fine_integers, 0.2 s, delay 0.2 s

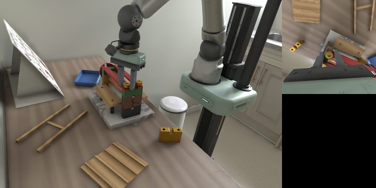R 541 72 168, 0 0 -100, 50 -87 0, 36. Base. Camera 851 637 506, -48 -72 -50, -86 51 8
54120,7195,16788,-30338,-8149,-12,3599,0,0,0

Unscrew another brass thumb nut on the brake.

54143,7168,16784,-30322,-8233,-17,0,1,18,0
